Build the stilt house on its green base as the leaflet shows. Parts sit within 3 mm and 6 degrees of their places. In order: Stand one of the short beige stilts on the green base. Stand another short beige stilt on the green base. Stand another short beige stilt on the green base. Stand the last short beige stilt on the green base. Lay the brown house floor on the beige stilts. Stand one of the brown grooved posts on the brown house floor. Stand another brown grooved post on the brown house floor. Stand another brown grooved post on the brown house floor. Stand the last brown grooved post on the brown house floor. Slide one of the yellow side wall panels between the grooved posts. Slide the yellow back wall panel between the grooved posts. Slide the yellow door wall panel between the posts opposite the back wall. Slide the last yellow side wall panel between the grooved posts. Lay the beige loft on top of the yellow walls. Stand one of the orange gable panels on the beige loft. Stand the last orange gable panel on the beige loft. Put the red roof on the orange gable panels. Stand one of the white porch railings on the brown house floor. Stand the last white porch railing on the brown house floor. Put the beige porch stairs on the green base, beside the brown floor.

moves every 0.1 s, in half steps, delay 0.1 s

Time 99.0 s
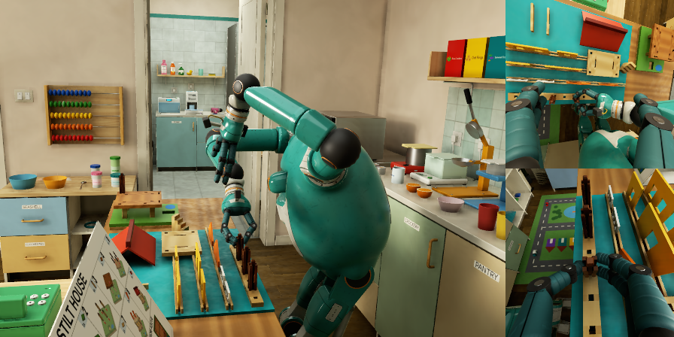C512 R496626576514571431402501481014t500485644i512516646m488516646e471569687 L481566565468592522479470593126t500575645i512427647m488427647e554544513

R500442502
R497428507500502500500
R478428530500510500500e498444535
R455436555500520500500
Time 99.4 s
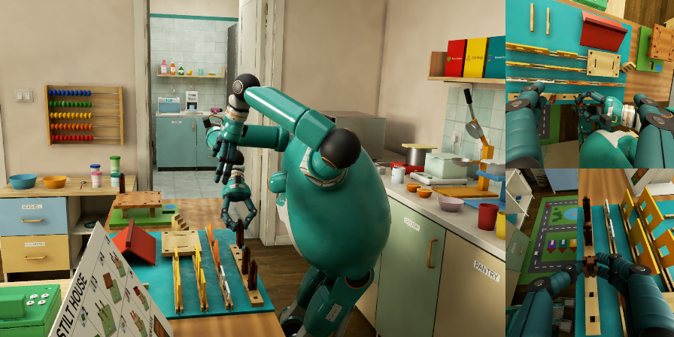C512 R495613577513570430401501483014t500485644i512516646m488516646e471562688 L481566565468592522479470593126t500575645i512427647m488427647e554544513

R443448573502528500500
R438460580502530500500
R437470582500530500500
R433478583500532500500
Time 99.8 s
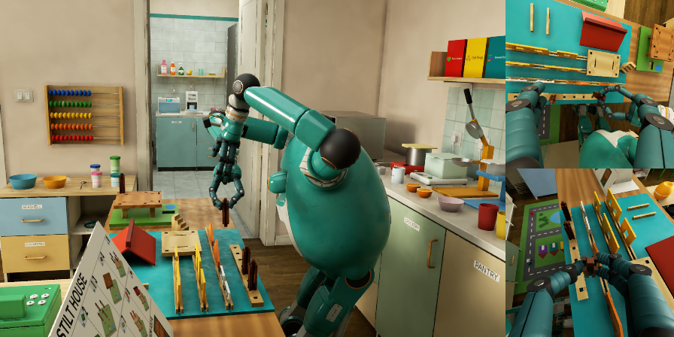C512 R482603593498571430400501504014t500485644i512516646m488516646e470552704 L481566565468592522479470593126t500575645i512427647m488427647e554545513

R433488583500532500500
R433498585500532500500
R434504587500532500500e520492578
R433504585500532500500e523494573
